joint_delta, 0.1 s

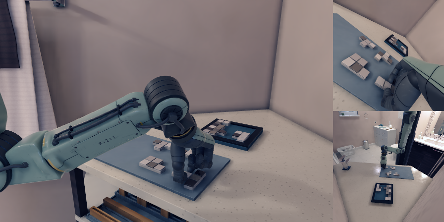R joints 32 0 116 28 -90 -45, 494 -136 15, 0 0 -100, 95 33 0, 8, tips 22 36 129, 24 74 131, 8 52 82, -13 49 72. Torso joints 617. Base. Camera 134 -538 362, 56 77 -31, 81 -59 -1

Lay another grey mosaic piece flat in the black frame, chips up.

R498506512498486512492t501510496i501492496m500501498r500500499 B500500500
